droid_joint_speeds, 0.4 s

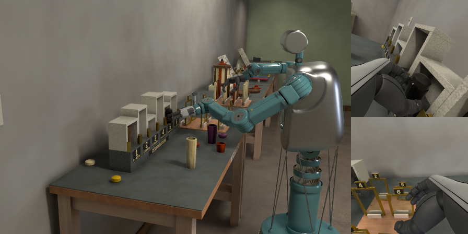R joints 112 87 -101 129 71 -37 84, 500 -262 202, 19 68 -71, 96 -28 0, 50, tips 15 14 124, 21 79 126, 4 79 125. L joints 62 10 -52 71 -29 -85 154, 735 204 119, 93 1 -37, 0 -100 -2, 32, tips 16 -22 124, 22 -70 125, 4 -69 125. Torso joints 237. Base. Camera 94 2041 612, 30 -92 -25, -95 -32 1

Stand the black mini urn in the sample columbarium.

[0.00, 0.00, 0.00, 0.00, 0.00, 0.00, 0.00, 0.48, 0.000, 0.000, 0.000, 0.000, 0.000, 0.000, 0.000, 0.000, 0.000, 0.01, -0.01, 0.00, -0.02, 0.00, -0.03, -0.01, 0.65, -0.006, 0.043, 0.010, 0.001, -0.029, 0.007, 0.000, -0.015, 0.004, 0.000, 0.000, 0.000, 0.000]
